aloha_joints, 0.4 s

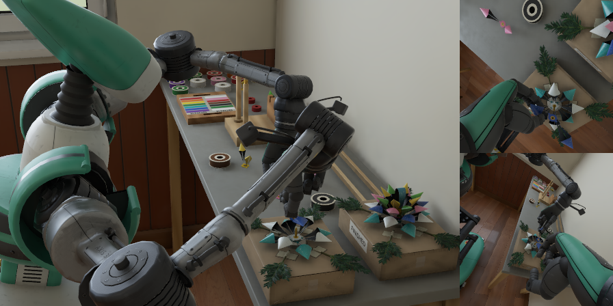R joints 144 79 -106 112 135 -80 -37, 415 -229 254, -8 8 -99, 25 97 6, 13, tips 17 27 106, 17 66 108, 6 44 74, -10 40 66, -22 39 59. L joints 122 31 -101 92 119 -83 138, 501 -3 145, -23 -74 -63, -2 -64 77, 9, tips 15 -35 125, 24 -58 126, 6 -58 125, -9 -40 64, -21 -39 57. Torso joints 153. Base. Camera 99 -1099 774, 22 88 -42, 97 -24 0
[2.123, 0.535, -1.757, 1.600, 2.083, -1.445, 2.413, 0.09, 0.015, -0.035, 0.125, 0.024, -0.058, 0.126, 0.006, -0.058, 0.125, -0.009, -0.040, 0.064, -0.021, -0.039, 0.057, 2.522, 1.379, -1.852, 1.961, 2.363, -1.392, -0.640, 0.13, 0.017, 0.027, 0.106, 0.017, 0.066, 0.108, 0.006, 0.044, 0.074, -0.010, 0.040, 0.066, -0.022, 0.039, 0.059, 0.153, 0.000, 0.000, 0.000]

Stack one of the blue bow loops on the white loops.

[2.091, 0.530, -1.769, 1.583, 2.059, -1.424, 2.394, 0.05, 0.015, -0.037, 0.124, 0.024, -0.056, 0.125, 0.006, -0.058, 0.124, -0.010, -0.040, 0.063, -0.021, -0.039, 0.057, 2.522, 1.380, -1.851, 1.962, 2.363, -1.393, -0.640, 0.13, 0.017, 0.028, 0.107, 0.017, 0.066, 0.108, 0.006, 0.044, 0.074, -0.010, 0.040, 0.066, -0.021, 0.039, 0.059, 0.153, 0.000, 0.000, 0.000]
